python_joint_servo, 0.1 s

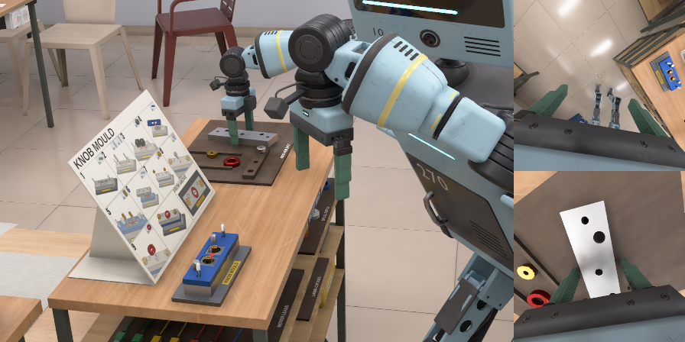R joints 102 108 -89 73 100 -80 18, 218 -772 27, -3 4 -100, -81 -59 0, 74. L joints 150 32 -85 79 -66 115 -127, 508 200 365, 0 0 -100, 0 -100 0, 110. Torso joints 386. Base. Camera 1074 1230 920, -37 -83 -42, -90 43 -5
right.servo_j([1.783, 1.879, -1.559, 1.266, 1.750, -1.392, 0.310])
right.gripper.move(0.074)
left.servo_j([2.611, 0.561, -1.490, 1.380, -1.159, 1.999, -2.209])
left.gripper.move(0.110)
torso.move(0.386)
base.move(0.000, 0.000, 0.000)

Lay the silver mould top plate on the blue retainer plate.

right.servo_j([1.782, 1.880, -1.556, 1.267, 1.749, -1.395, 0.310])
right.gripper.move(0.034)
